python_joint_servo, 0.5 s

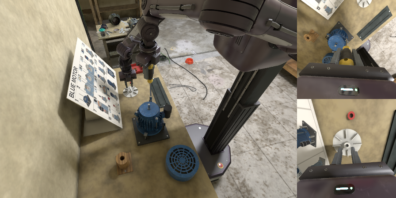R joints 75 36 -122 58 -48 9 30, 535 -337 64, 1 0 -100, -100 1 -1, 26. L joints 112 0 -109 88 -71 22 128, 451 -68 364, 0 -2 -100, -77 -64 1, 33. Torso joints 911. Base. Camera 577 473 821, -14 -65 -75, -97 25 -3
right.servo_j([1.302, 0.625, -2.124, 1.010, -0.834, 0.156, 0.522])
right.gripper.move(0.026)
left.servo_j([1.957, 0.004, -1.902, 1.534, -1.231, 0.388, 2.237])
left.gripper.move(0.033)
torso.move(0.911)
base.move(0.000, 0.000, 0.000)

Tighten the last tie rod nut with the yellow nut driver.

right.servo_j([1.301, 0.624, -2.124, 1.007, -0.833, 0.157, 0.522])
left.servo_j([1.919, 0.005, -1.882, 1.522, -1.262, 0.346, 2.686])
left.gripper.move(0.000)
